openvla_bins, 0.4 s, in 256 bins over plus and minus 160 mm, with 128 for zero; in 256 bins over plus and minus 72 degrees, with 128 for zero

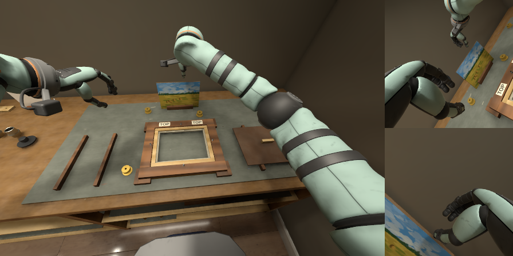R -39 -241 552, -5 40 92, -9 -92 39, 27, tips 13 20 105, 18 59 105, 3 59 105. L -227 -82 345, 9 39 92, -32 88 -34, 30, tips 12 -18 104, 18 -61 106, 3 -61 105. Base. Camera 464, 2 -67 -75

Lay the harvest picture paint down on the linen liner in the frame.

128 129 131 127 128 128 85 128 128 128 128 128 128 128 128 128 128 128 128 128 128 128 96 128 128 128 128 128 128 128 128 128 128 128 128
